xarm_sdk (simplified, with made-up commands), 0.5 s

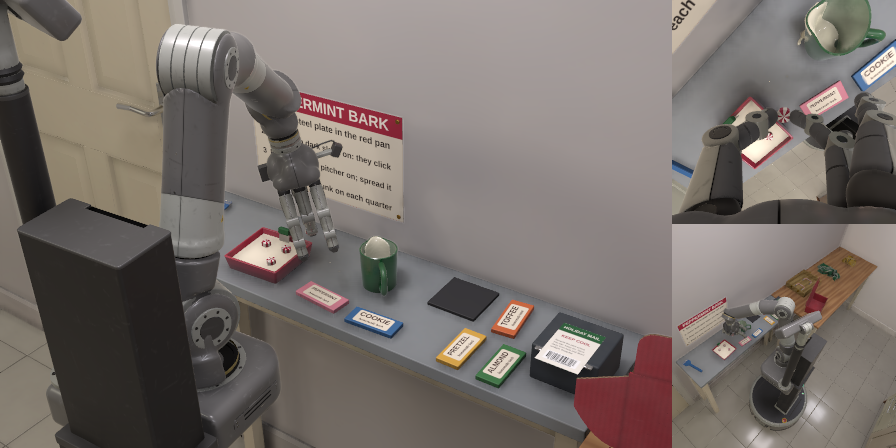R 495 84 125, 13 -13 -98, -72 -69 0, 15, tips 0 -21 176, 30 100 175, 0 18 177, -30 95 176. Camera -762 -854 1049, 71 49 -51, 55 -84 -5
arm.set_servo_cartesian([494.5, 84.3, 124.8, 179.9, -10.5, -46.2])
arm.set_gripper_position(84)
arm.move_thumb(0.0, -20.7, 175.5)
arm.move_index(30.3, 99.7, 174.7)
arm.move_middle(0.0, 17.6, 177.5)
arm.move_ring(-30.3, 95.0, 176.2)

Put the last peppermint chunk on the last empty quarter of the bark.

arm.set_servo_cartesian([471.8, 167.1, 99.1, 180.0, -10.2, -48.3])
arm.set_gripper_position(0)
arm.move_thumb(0.0, -14.0, 173.2)
arm.move_index(30.3, 99.4, 174.9)
arm.move_middle(0.0, 7.1, 173.4)
arm.move_ring(-30.3, 95.5, 176.0)
